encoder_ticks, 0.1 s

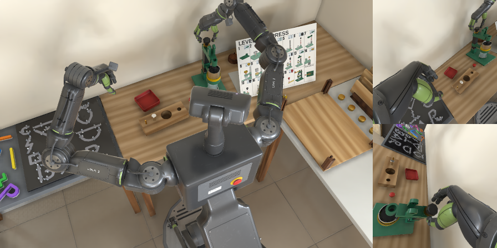R joints 105 39 -84 50 118 -84 -48, 605 -264 283, 1 1 -100, 46 89 2, 44, tips 15 17 124, 24 76 126, 6 76 125, -10 40 66, -22 39 60. L joints 103 56 -45 105 100 -103 44, 399 225 411, -6 -25 -97, -96 26 -1, 35, tips 16 -21 125, 21 -72 125, 5 -72 125, -13 -72 122, -27 -75 109. Torso joints 334. Base. Camera -429 274 1309, 52 -21 -83, -41 -91 -3
3244,2487,1089,2612,3390,1095,1502,44,15,17,124,24,76,126,6,76,125,-10,40,66,-22,39,60,3215,2688,1537,3242,3183,873,2551,35,16,-21,125,21,-72,125,5,-72,125,-13,-72,122,-27,-75,109,334,0,0,2048

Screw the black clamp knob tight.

3242,2480,1094,2599,3393,1080,1473,44,15,17,124,24,77,126,6,76,126,-10,40,66,-21,39,59,3216,2688,1538,3243,3184,873,2552,36,16,-21,125,21,-73,125,4,-72,125,-13,-72,122,-27,-75,109,334,0,0,2048
